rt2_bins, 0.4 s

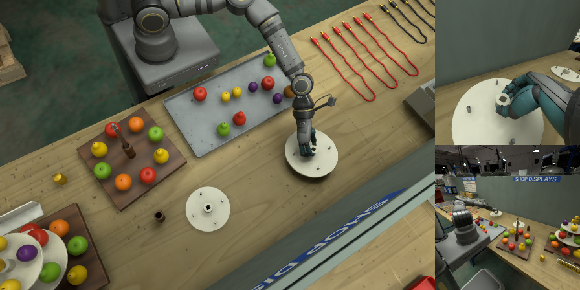R 613 276 61, 52 33 -79, 54 -84 0, 22, tips 12 21 104, 18 56 105, 4 56 105. Base. Camera 726 -210 909, -30 24 -92, 51 86 6

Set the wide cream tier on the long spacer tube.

0 83 68 166 128 127 70 232 129 129 128 128 128 128 128 128 128 128 128 128
